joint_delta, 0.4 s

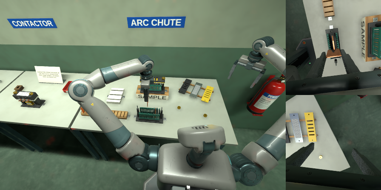R joints 135 43 -112 78 -61 106 -111, 602 -360 277, 0 0 -100, -58 -81 0, 128. L joints -26 136 58 114 135 -90 -33, 440 248 250, 0 1 -100, 100 0 0, 50. Torso joints 566. Base. Camera -168 156 923, 67 13 -73, 13 -99 -6

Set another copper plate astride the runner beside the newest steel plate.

R500501500501500500500500 L453522490572462600560490 B500500500
